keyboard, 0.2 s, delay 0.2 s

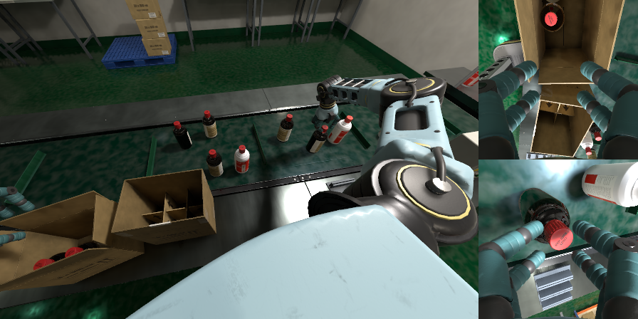R 417 553 572, 35 94 6, 92 -35 16, 29, tips 19 -23 131, 19 22 131, -19 23 131, -19 -23 131. L -463 341 71, 0 100 0, -37 0 93, 44, tips 19 30 131, 19 -30 131, -19 -30 131, -19 30 131. Base. Head -30 56. Camera 1483, 0 83 56, 100 0 0

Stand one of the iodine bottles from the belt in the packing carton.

R> f2 x16 thumb 0 3 0 index 0 -3 0 middle 0 -3 0 ring 0 3 0 L> x1
